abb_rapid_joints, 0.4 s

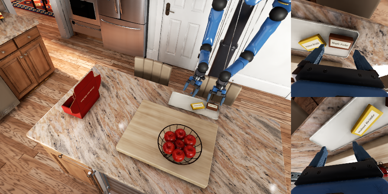R joints -4 24 80 -12 -82 28, 665 -224 104, 38 -18 -91, 42 91 0, 81. L joints -25 34 59 -9 -77 28, 655 -17 73, 32 1 -95, -3 100 0, 93. Torso joints 830. Base. Camera 1713 -213 1123, -63 -23 -75, -38 93 4
T_ROB_R: MoveAbsJ [-3.7,24.3,79.7,-11.9,-81.9,28.1], vmax, fine, tool0;
T_ROB_R: g_MoveTo 81.1;
T_ROB_L: MoveAbsJ [-25.0,34.3,59.3,-8.6,-76.8,27.7], vmax, fine, tool0;
T_ROB_L: g_MoveTo 92.6;
Set_torso [830.2];
Set_base [0.0,0.0,0.0];

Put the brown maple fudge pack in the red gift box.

T_ROB_L: MoveAbsJ [-24.9,34.7,57.4,-8.6,-75.3,27.8], vmax, fine, tool0;
Set_base [0.0,-0.1,0.0];
